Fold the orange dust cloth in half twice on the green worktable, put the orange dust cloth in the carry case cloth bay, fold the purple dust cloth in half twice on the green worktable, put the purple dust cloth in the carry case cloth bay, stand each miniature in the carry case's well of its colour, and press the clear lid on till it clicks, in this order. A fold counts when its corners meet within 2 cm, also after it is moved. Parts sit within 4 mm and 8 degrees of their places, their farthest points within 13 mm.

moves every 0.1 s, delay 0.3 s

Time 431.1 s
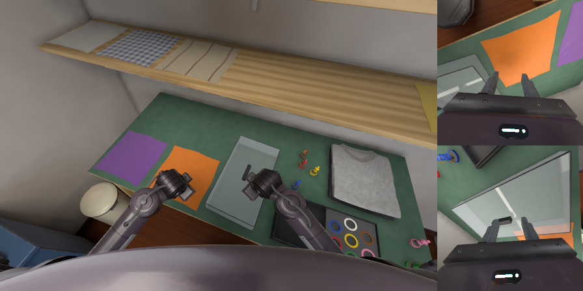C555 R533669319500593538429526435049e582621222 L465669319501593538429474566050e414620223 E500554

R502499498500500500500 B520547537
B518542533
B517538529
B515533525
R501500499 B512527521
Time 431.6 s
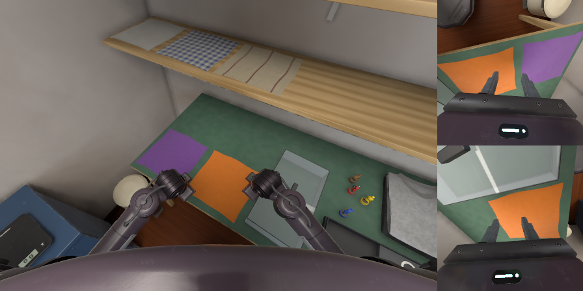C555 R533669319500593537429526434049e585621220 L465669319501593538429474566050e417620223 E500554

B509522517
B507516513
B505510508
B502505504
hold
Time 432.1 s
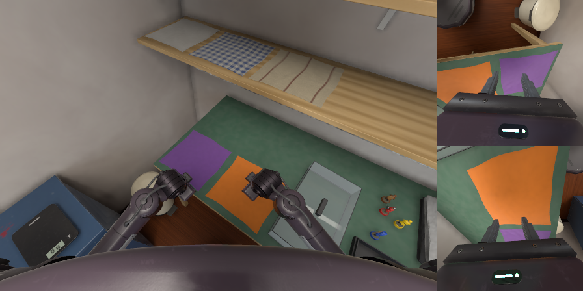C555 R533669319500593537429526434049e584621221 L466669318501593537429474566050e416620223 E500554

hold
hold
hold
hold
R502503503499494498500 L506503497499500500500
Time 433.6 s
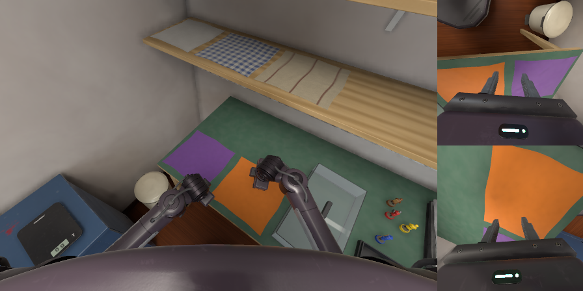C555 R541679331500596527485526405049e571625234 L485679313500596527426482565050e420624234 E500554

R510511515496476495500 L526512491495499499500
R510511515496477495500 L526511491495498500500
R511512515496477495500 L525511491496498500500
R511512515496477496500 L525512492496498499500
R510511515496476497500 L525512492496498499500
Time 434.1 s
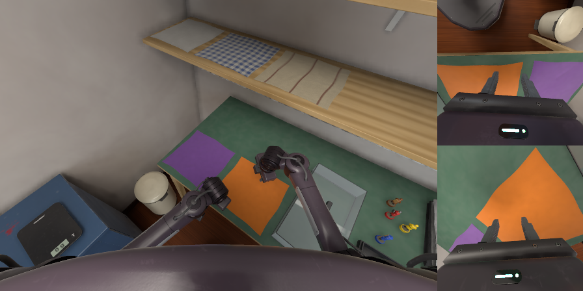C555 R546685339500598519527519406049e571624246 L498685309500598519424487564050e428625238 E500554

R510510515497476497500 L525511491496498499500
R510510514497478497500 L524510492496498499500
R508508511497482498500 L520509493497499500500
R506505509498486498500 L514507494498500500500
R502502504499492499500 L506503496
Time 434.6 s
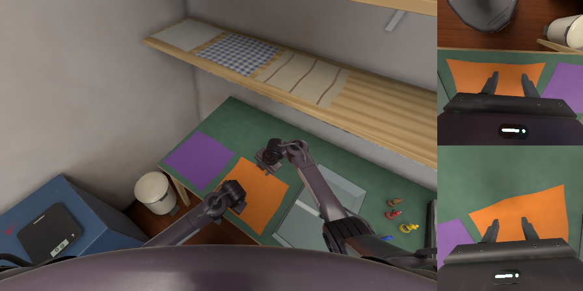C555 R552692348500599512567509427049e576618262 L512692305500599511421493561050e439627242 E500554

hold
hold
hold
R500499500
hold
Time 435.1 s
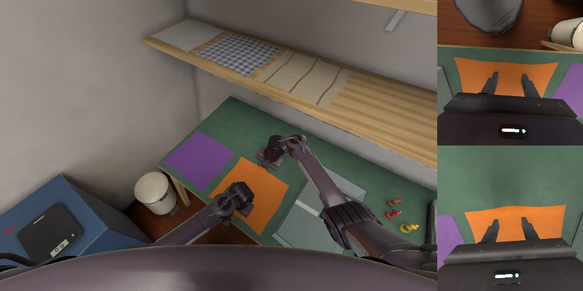C555 R554694351500600509579505439049e577614270 L517694303500600509421495561050e445626244 E500554

hold
hold
hold
R499499498
hold
hold
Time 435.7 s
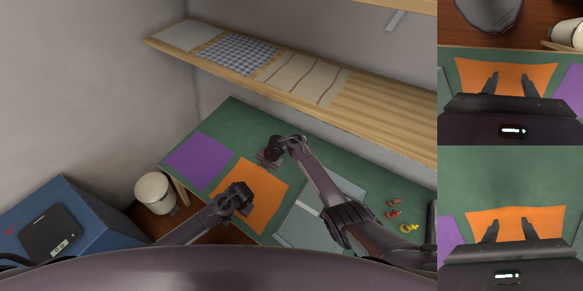C555 R554695352500600509579506439049e577614270 L517694303500600509421495561050e445626244 E500554

L498499499
hold
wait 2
R501510501497500500500 L501511500497500500500
R503521502495500500500 L502521501494500500500
R503524503494500500500 L502524501494500500500
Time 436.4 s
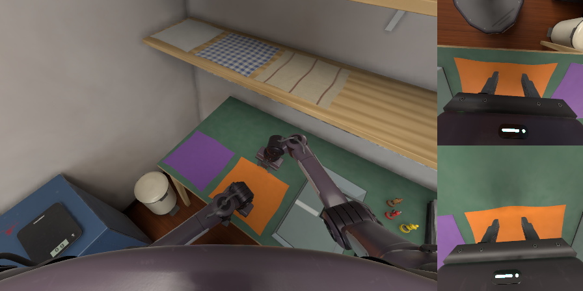C555 R554695351500600509579506439049e577614270 L516694303500600509421495561050e445626244 E500554

R503521502495500500500 L501522501496500500500
R500515500 L500517499
R500510498 L499511498
R499504497 L499505498
L499503498499500500500
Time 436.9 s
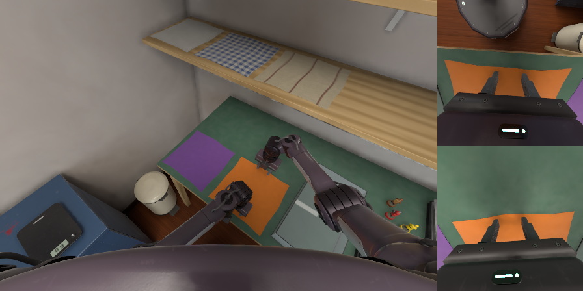C555 R556706353499600500579500439049e571609279 L517706303500600500421500562050e452625245 E500554

L499503498499500500500
hold
R499504497500501500490 L499503498500500500490
R499504497500501500490 L499503498500500500490
R499504496500500500490 L499504497500500500490
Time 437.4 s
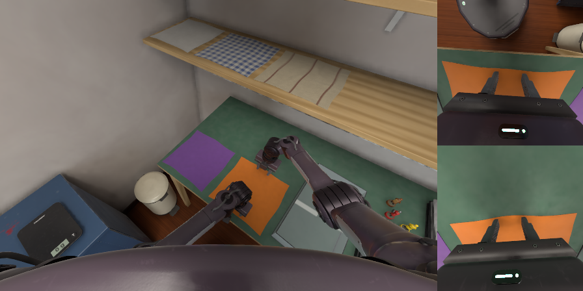C555 R556707354500600500579500439049e571609281 L518707304500600500421500562050e453625246 E500554

R499505497 L499505498
R499505497499500501500
R499505497499500501490 L498504499500500500490
R499504497499500500490 L498504499499500500490
R499504497500500500490 L498503499499500500490
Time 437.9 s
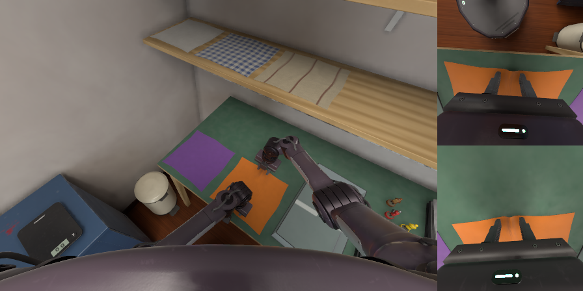C554 R556707354500600501579500439040e571609281 L518707304500600500421500562040e453625247 E500554

R500503497 L498503499500500501490
R500502496500500500490 L499502498500500500490
R500502496499500500490 L499502498500500500490
R500501496499500500490 L498501498500500500494
R500501497500500500490 L498500498500500500494
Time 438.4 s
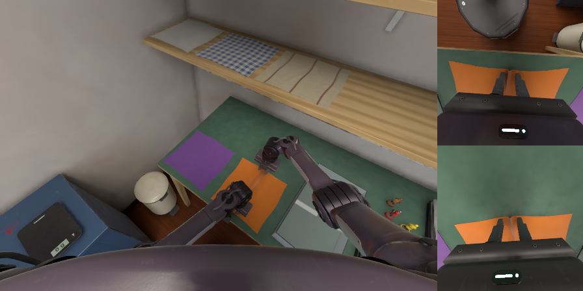C555 R556707354500600501579500439030e571609281 L518707304500600500421500562014e453625247 E500554

R500500497500500500490
R500498497500501500491 L498498499
R499491498500500501495 L499491499501500501500
R499483498501500502495 L499483499502500502500
R499477498503500503495 L499477499503500503500
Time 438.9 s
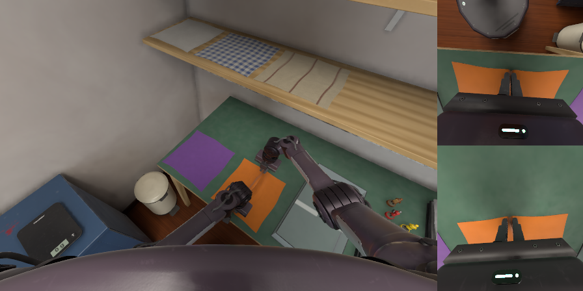C555 R556706353500600500579500439010e571609280 L518706304500600500421500562003e453625246 E500554

R499476498504500504500e508506487 L499477498503500504500
R499484498502500503494e503504493 L500485499502500503500
L499495500
R499499500
R499499500
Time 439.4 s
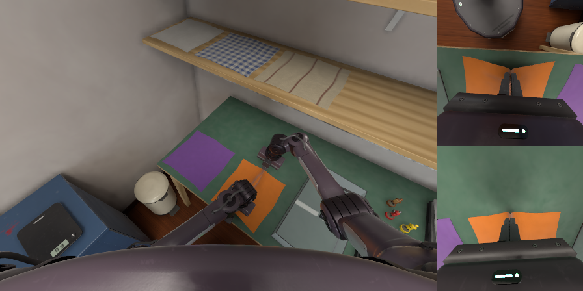C555 R556697353495600504579507439000e575612275 L518697303495600504421494562003e450626246 E500554

hold
hold
hold
hold
L499499499
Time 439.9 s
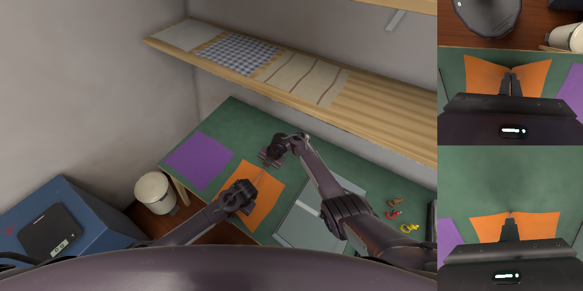C555 R556697353494600504579507439000e575612274 L518696304494600504422493562003e450626247 E500554

hold
R499499498
hold
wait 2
R498499498500500500528
hold
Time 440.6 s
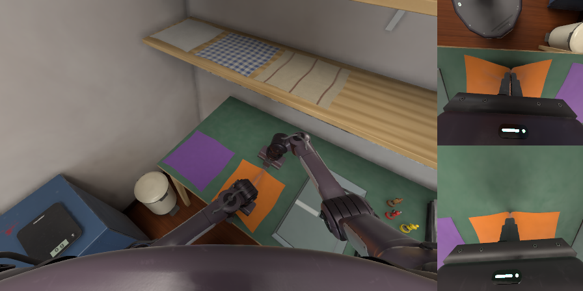C555 R556697353494600504579507439000e575612274 L518696303494600504422493562003e450626247 E500554

R497499497
R497500496
R497505496498500497500
R497512496497500495500
R497516497497500496500
R498518498
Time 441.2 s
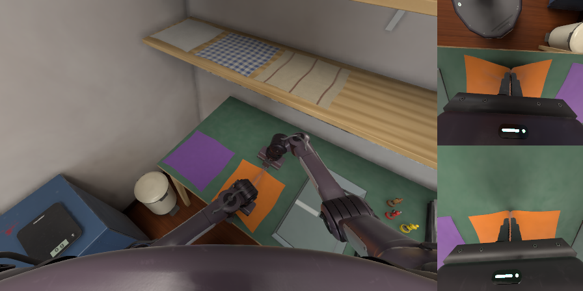C555 R555697352494600504579507439011e575613273 L517696303494600504422493562003e450626247 E500554

R499515498
R500510498501500500492
R499505499
R499502499500500500490
hold
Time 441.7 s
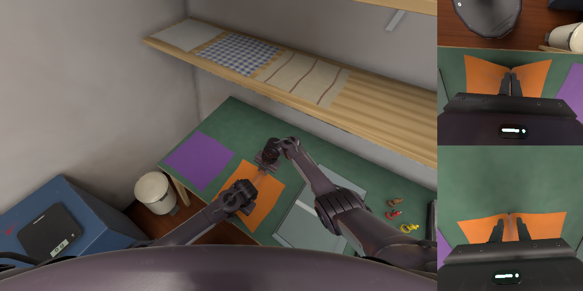C555 R555705351500600500579500439028e572611277 L518696303494600504422493562003e450626246 E500554

R499501498500500500491
R499500498500500500491
R499500498500500500497
hold
hold
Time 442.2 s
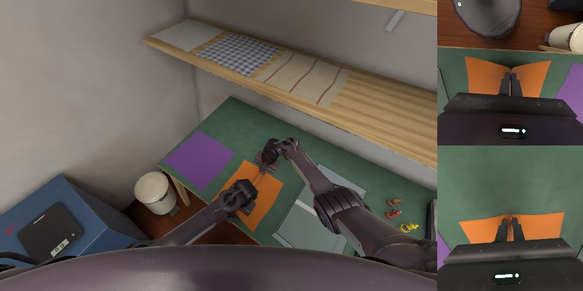C555 R555706352500600500579500438009e572611278 L518696304494600504422493562003e450626247 E500554

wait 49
R500499498
R500492498
R500483499501500501500
R501476502503500503500
R503475502503500505500
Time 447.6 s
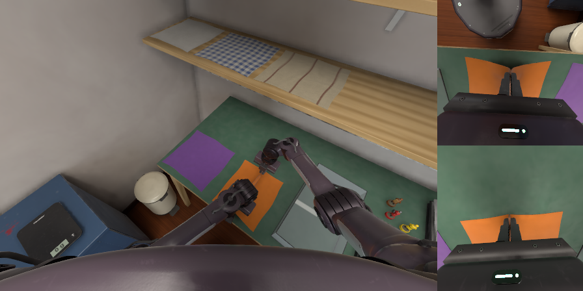C555 R555706351500600500579501438003e572611277 L518696304494600504422493562003e450626247 E500554

R502484501502500504500
R500494500
hold
hold
hold
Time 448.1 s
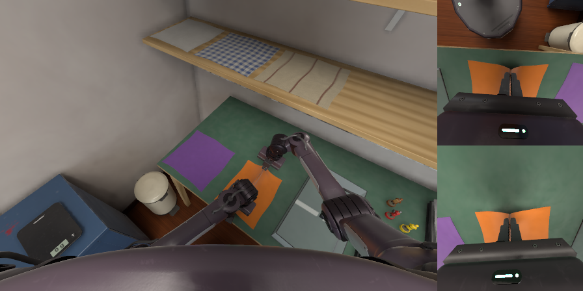C555 R556697352494600504579507439003e576612274 L518696304495600504422493562003e449626247 E500554

R497484500505500503500 L497485500504500503500
R494469501510500507500e509509479 L494470501508500506500
R490458501515500512500 L489458501512500508500
R484453502518501515500 L484453503514500509500
R477457505519501516500 L476458506515500511500
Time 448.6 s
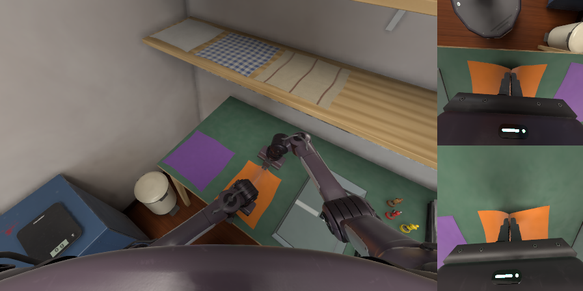C555 R555694352492599507579510439003e577613271 L517694304493600506422490561003e448626247 E500554

R470466507519500516500 L468468508515501512500
R463477509519500516495e492511471 L462478510515501512500
R460485510518501516500 L459486511515501512500
R466497507515501514500 L464499509512500511500
R476510501511501511500 L474511503508500510500
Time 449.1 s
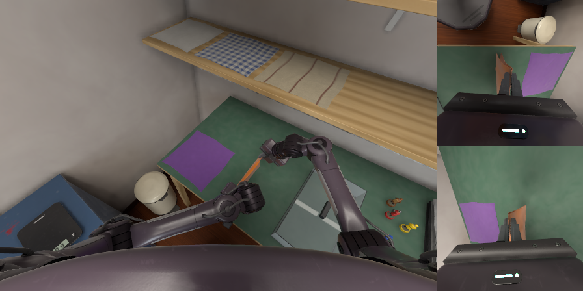C555 R545673355467587538570549448003e582619254 L506672307475591532427461556003e433621263 E500554

R499523491504501503500 L498522491502500504500
R520530480497500496500 L519530481497500497500
R530531475492500493500 L530532474493500494500
R531531474488500492500e509497498 L531531473491500494500
R528529476487499492500e507497504 L529530475491499496500
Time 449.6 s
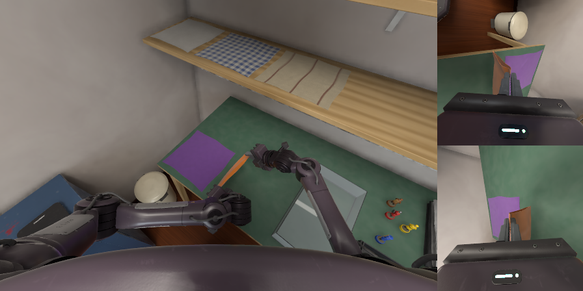C555 R533675357452568555557572460002e578623242 L493675309461579548436439547003e427614273 E500554

R526529477487499492500 L526529477491499497500
R525528478488499492500 L525528478491500497500
R524528479488499493500 L524527479492499497500
R521525481489499494500 L521524480493499497500
R518519484492500495523 L517520484494500497523
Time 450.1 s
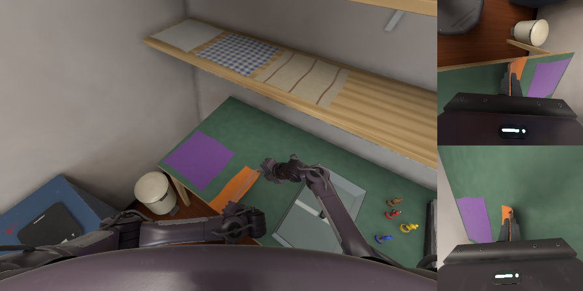C555 R549694343464585537567552447002e584621242 L510694295468589533431454555003e443622261 E500554

R511510489495500497500 L511511489
R505503494 L505503494
R501499498
hold
hold
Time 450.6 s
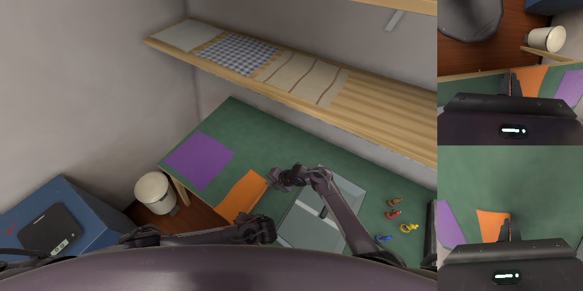C555 R558704335470592524571538441002e585619245 L519704287471593524429462559003e451623256 E500554

hold
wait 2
R498486499 L498485499
R496473496499502498504e500501494 L495472501499502498504
R484474486496509494500e492505486 L483470506497508490500
R470482476493516490508e483509483 L470475512495514483507
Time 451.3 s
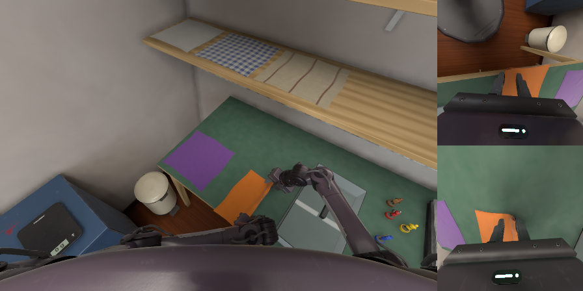C555 R559704335471593524572538441025e586619245 L520704287471593524428462559026e452623256 E500554

R465489473493519488500e479509484 L463479515496516480500
R467495475494519489500 L465484515497516480500
R469498475496520490506 L466487517500517481505e468497446
R467498474501523492500 L463488519504519481500e476493451
R465498475507524497506 L459490520509520482506e471488464
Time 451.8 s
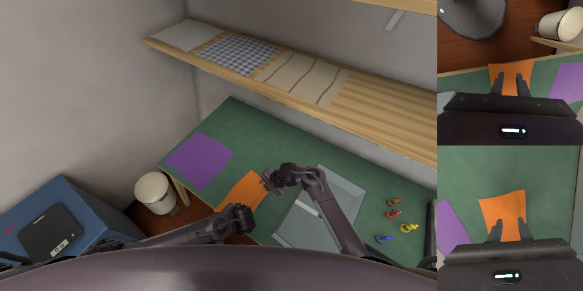C555 R549693326488597520562523425033e581622237 L510690292496598521434482573032e428625247 E500554

R468499479514521505500 L458496519516519488500e455479484
R474501486519517512505 L462501520523518495506e449473495
R481502492521512517500 L470506520528514502500e460475495
R487501496523508519503 L476510517530510507504e477483493
R491499499523506521500 L480512514529506511500
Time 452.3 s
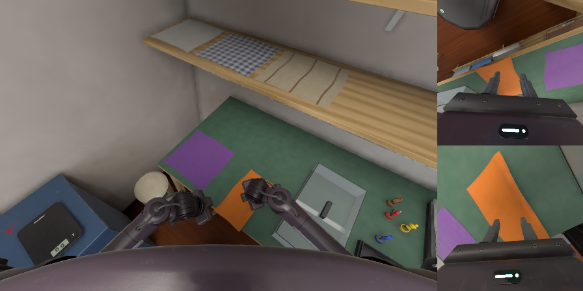C555 R531692314504596528527526407045e588619234 L489685302535590527460489591043e409619226 E500554

R494498500522504520503 L484513510527503513503
R495498501518502516500 L488511507522501512500
R497498502512501511500 L493508504515500510500
R499499501506500505500 L497504502508499505500
hold
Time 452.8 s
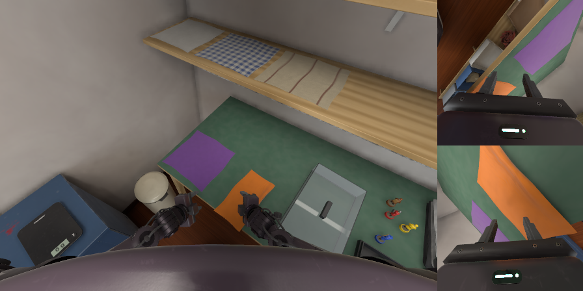C554 R523693312479571567494567426056e600612231 L475691312531569565485436575056e399612222 E500554

hold
hold
hold
hold
L502500499
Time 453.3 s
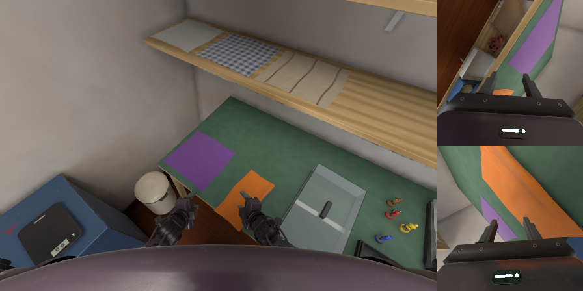C555 R523693312474564572489572432056e600612230 L474693313526564572489428568056e402613221 E500554

R500500500
hold
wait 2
B499501498
B498505490
B495511478
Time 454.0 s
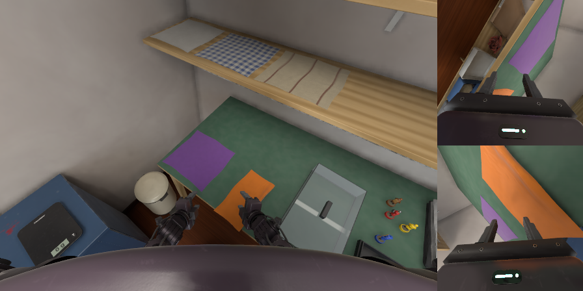C555 R523693313474564572489572432056e600612230 L474693313526564572489428568056e402614221 E500554

B493518465
B490524453
B489529443
B487533436
B487537431
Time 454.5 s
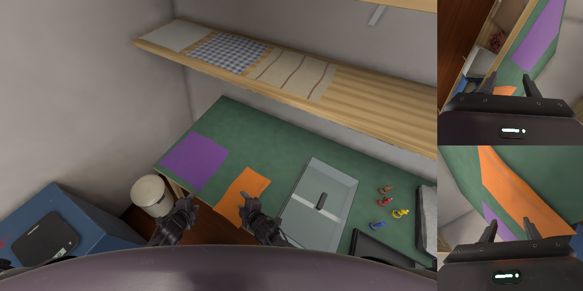C555 R523693312474564572488572432056e600612232 L474693312526564572489428568056e402614219 E500554

B486538427
B486538426
B487537428
B488535433
B488532439
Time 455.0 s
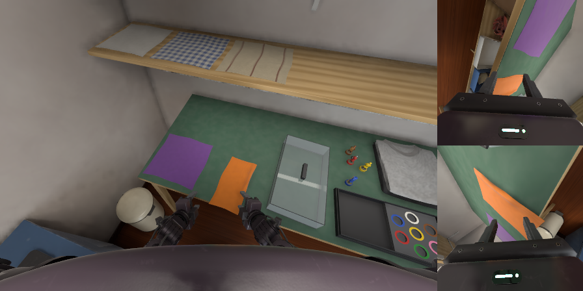C554 R523693313474564572489572432056e600612231 L474693313526564572489428568056e402614221 E500554

B489527447
B492522457
B494515469
B496509481
hold
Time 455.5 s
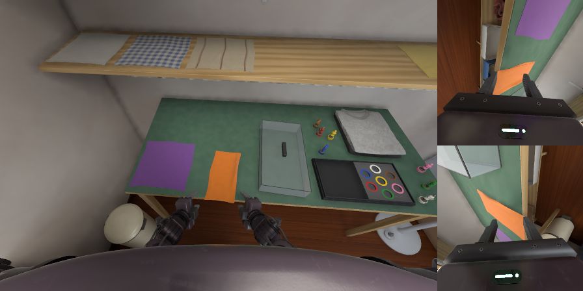C554 R524693313474564572489572432056e602612233 L475693313526564572488428568056e404614221 E500554

hold
hold
hold
hold
R495500504496499500491 L503500505496501500491
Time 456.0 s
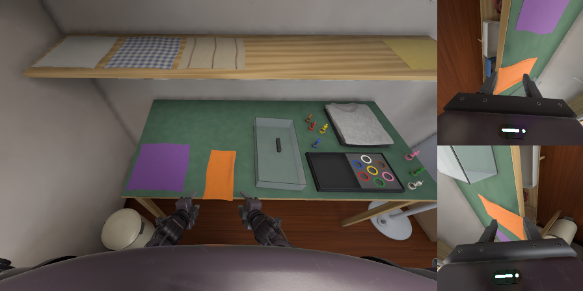C555 R523693313474564572489572432056e600612230 L474693313526564572489428568056e402614221 E500554

R490501511492499500476 L509501512492501500477
R485502518488499500500 L514502519488502500500
R482503521484498499468 L516503522484503501461
R481502522483498499500 L517502524483503501500
R482502520484498500486 L517503523484502501472
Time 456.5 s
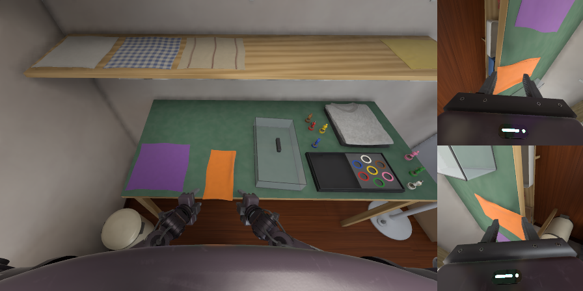C554 R520693316473570566489566426042e600613233 L477693317527570566489434574056e403615224 E500554

R486510515487498500500 L513510517487502501500
R490517510490498500495 L510517511490502500494
R494520504494499500500 L506520505
R498519500 L502518501498501500500
R499515498 L499515498
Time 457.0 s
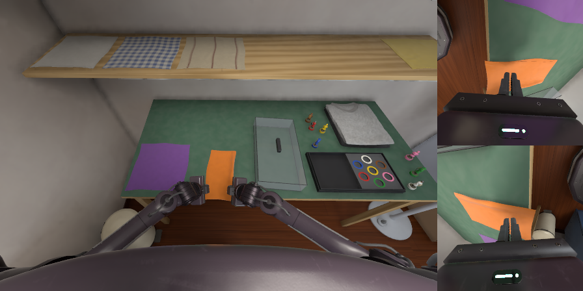C555 R511698326472586544492543410000e590618244 L485698328528586543494457590000e413621238 E500554

R500510498 L500510498
R500505497 L500505495
R501503495 L500503492
R500503493 L500503490500500500500
R500501492 L500501488
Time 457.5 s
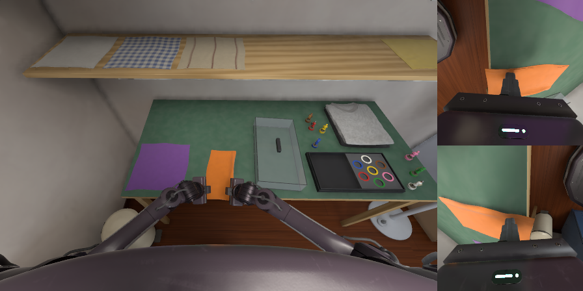C555 R510705328472587541493541409000e584620248 L486705329529587540495460591000e418623242 E500554

R501491493 L499491490
R502479495500500500511 L498479494500500500511
R504470494504500500500 L495470495504499500500
R507470489508501500529 L491470489508499500529
R511481484513502500500 L485481484513498500500
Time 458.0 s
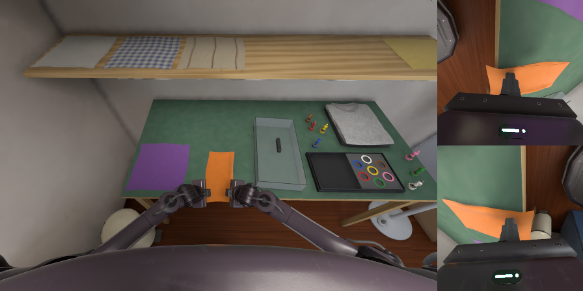C555 R510702325472587541493540409000e585620246 L486702325529587540495459591000e416622239 E500554

R514493481516502500529 L482493481516498499540
R515499479517502500500 L480499480517498499536
R515500480516503500513 L480500481516498499531
R513499483514502500500 L484499484514498500500
R510499488510501500500 L489499489510498500500
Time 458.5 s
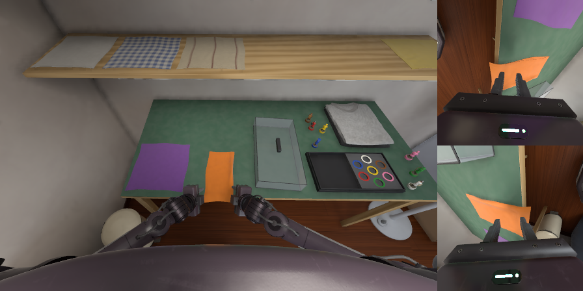C555 R516693318473577558491558419047e596615239 L479693318528576558492442581032e404616230 E500554

R506500494506501500500 L494500494505499500500
R502500498502501500500
hold
hold
hold
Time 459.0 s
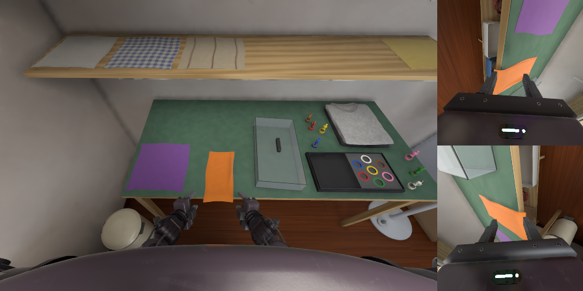C554 R521693312475564572488572432056e599613232 L472692313527564572489428568056e400612222 E500554

hold
R491507499503500500500 L509507498503499500500
R482515500506501501500 L519515499506499499500
R476522500508501501500 L525522500509499499500
R475526501509501500500 L526526501510499500500
R482526506507501500500 L519527504506499500500
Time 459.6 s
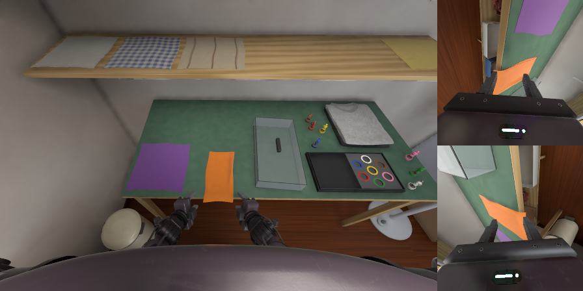C555 R519694312475563573488573433056e597614231 L474694312526563573489427567056e402614222 E500554

R493523510 L508523510
R499515513 L501514513
R500506513500500500484 L500505513500500500484
R500499507 L500500506
R501497500500500500468 L500497500500500500468
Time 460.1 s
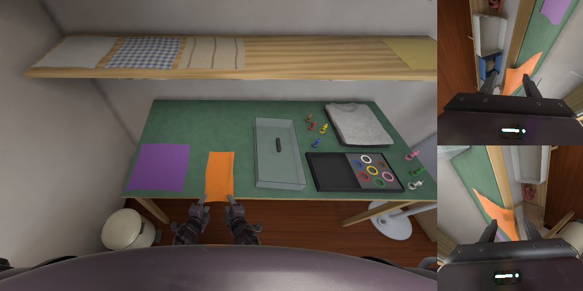C554 R509707315476553581486581443056e579623233 L484707315526553581487419558056e419623225 E500554

R501496496 L500496497
R500496497500500500460 L500496497500500500460
R499497497500500500465 L500497497500500500464
R500497498500500500470 L500497497500500500468
R500497498 L500497498
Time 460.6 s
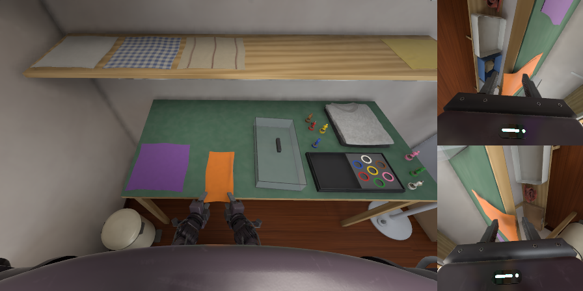C555 R510708318476553581486581443045e578623234 L484708318526553581487419558046e420623227 E500554

R501501497499500499500
R501501498 L500501499
L500500499
R501500498 L499499498
R501498498499500500500 L499498498
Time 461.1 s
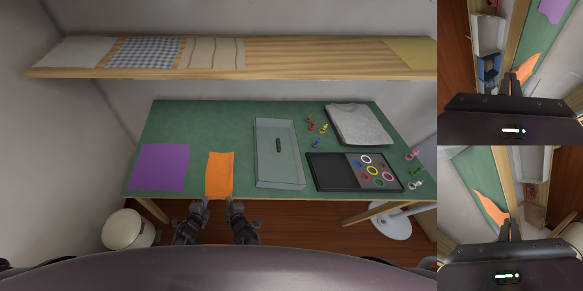C554 R509706318476553581486581443003e579623234 L485706318526553581487419557003e419623226 E500554

R501491496495499500500 L500491496495501501500
R501482493491499500500 L500483492491501501500
R500474488488499499500 L499474488488501501500
R500469483486498499500 L499469483486502501500
R500470477486498500500 L499469479486502501500
